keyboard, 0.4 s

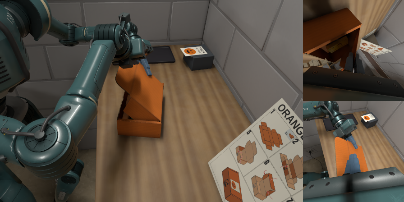R -37 417 679, 26 71 66, 96 -27 -9, 0. L 4 525 761, 39 49 -78, 70 -71 -10, 6. Base. Camera 660, 3 65 76, 100 -4 0

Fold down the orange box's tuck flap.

R> a22 f19 w46 l1 L> a6 f7 w1 k1 l6 x6
